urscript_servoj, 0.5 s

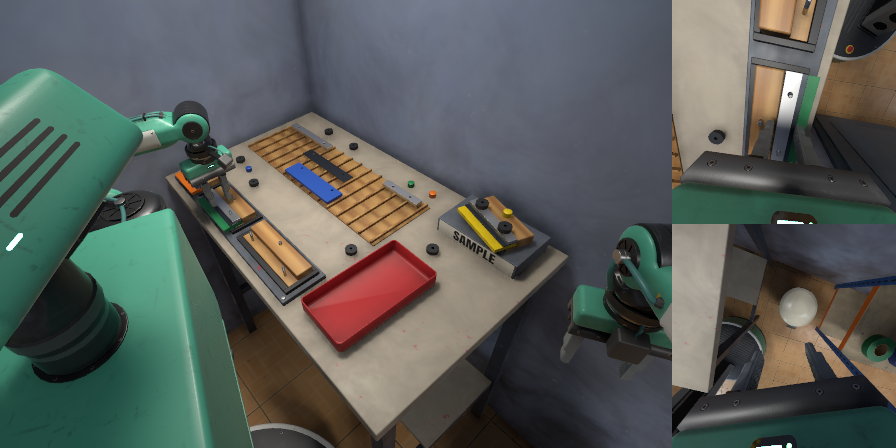R joints 109 34 -105 96 -75 85 15, 604 -151 120, 0 -1 -100, 70 -71 1, 61. L joints 90 131 -87 135 92 -92 -70, 195 556 60, 0 0 -100, -96 -26 0, 30. Torso joints 550. Base. Camera 216 -269 652, 23 69 -68, 92 -39 -9
servoj([1.8943, 0.5920, -1.8293, 1.6732, -1.3159, 1.4793, 0.2596]) # right
rq_move(115) # right
servoj([1.5688, 2.2856, -1.5236, 2.3649, 1.6057, -1.6032, -1.2241]) # left
rq_move(186) # left
set_torso([0.550])
set_base([0.000, 0.000, 0.0000])

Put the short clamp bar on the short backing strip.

servoj([1.8930, 0.5920, -1.8294, 1.6729, -1.3171, 1.4782, 0.2594]) # right
servoj([1.5493, 1.9568, -1.4490, 2.3020, 1.6475, -1.6430, -0.9558]) # left
set_torso([0.551])
set_base([0.000, 0.000, -0.0003])
